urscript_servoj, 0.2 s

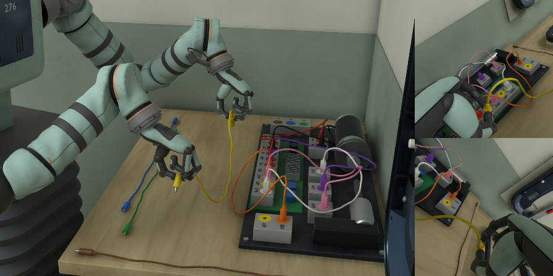R joints 43 12 -44 105 45 -126 99, 471 -14 986, 10 -7 -99, 100 -1 10, 2, tips 14 27 90, 18 47 92, 5 38 52. L joints 18 32 3 117 74 -111 67, 461 273 999, -3 -29 -96, -99 -8 6, 3, tips 15 -27 91, 15 -47 92, 5 -38 53. Torso joints 330. Base. Camera 896 -853 1484, -37 84 -40, 91 41 1
servoj([0.7486, 0.2027, -0.7634, 1.8406, 0.7835, -2.2062, 1.7250]) # right
rq_move(247) # right
set_thumb([0.014, 0.027, 0.090]) # right
set_index([0.018, 0.047, 0.092]) # right
set_middle([0.005, 0.038, 0.052]) # right
servoj([0.3141, 0.5522, 0.0547, 2.0408, 1.2987, -1.9408, 1.1629]) # left
rq_move(246) # left
set_thumb([0.015, -0.027, 0.091]) # left
set_index([0.015, -0.047, 0.092]) # left
set_middle([0.005, -0.038, 0.053]) # left
set_torso([0.330])
set_base([0.000, 0.000, 0.0000])

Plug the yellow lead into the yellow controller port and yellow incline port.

servoj([0.8139, 0.1848, -0.8387, 1.7636, 0.7997, -2.1216, 1.8204]) # right
rq_move(255) # right
set_thumb([0.016, 0.037, 0.086]) # right
set_index([0.017, 0.036, 0.086]) # right
set_middle([0.005, 0.038, 0.053]) # right
servoj([0.3817, 0.5190, 0.0927, 1.9020, 1.3809, -1.8459, 1.0397]) # left
rq_move(253) # left
set_thumb([0.018, -0.046, 0.079]) # left
set_index([0.020, -0.029, 0.080]) # left
set_middle([0.005, -0.037, 0.053]) # left
set_base([0.000, 0.000, -0.0002])
